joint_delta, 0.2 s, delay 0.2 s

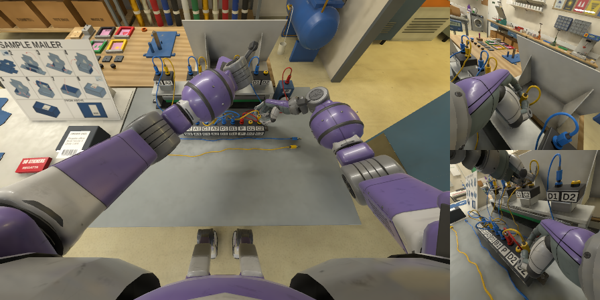R joints 49 28 -25 63 88 -68 -18, 512 -136 52, -36 60 -72, 88 48 -4, 0, tips 21 38 104, 19 59 106, 7 45 63, -10 43 56. L joints 69 -1 -55 62 -13 -66 130, 690 -39 163, 63 -43 -65, -56 -83 1, 0, tips 20 -38 104, 18 -59 107, 7 -45 62, -10 -43 55. Torso joints 488. Base. Head 0 63. Camera 117 1 559, 46 0 -89, 0 -100 0

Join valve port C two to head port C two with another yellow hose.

R504499502481501495488500t501522485i505476484m500499501r500499500 L496505495508502495503500t502478485i506524483m500500500r500500500 T499 B500500500 E500499
